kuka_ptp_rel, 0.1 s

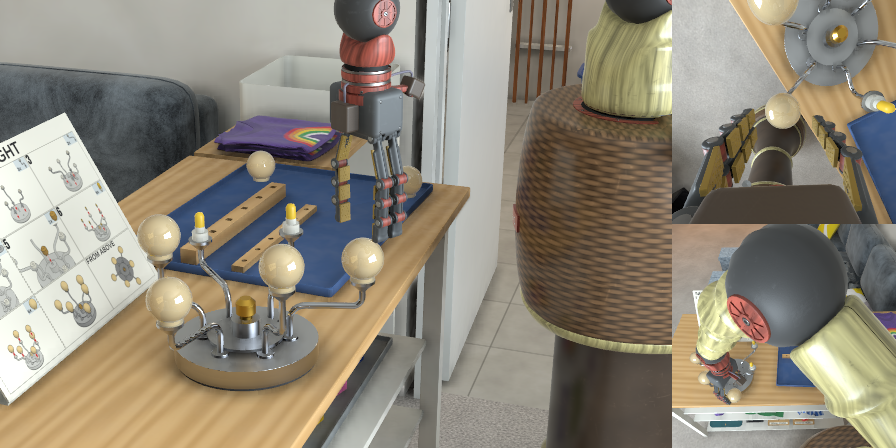R joints -34 10 39 99 0 32 -9, 441 279 1070, 0 0 -100, 68 -73 0, 75. Torso joints 411. Base. Camera 436 1673 1602, 3 -93 -36, -100 -3 0

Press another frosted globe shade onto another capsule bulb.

PTP_REL {A1 1.82, A2 -1.80, A3 0.28, A4 1.83, A5 0.09, A6 -0.41, A7 -0.25}
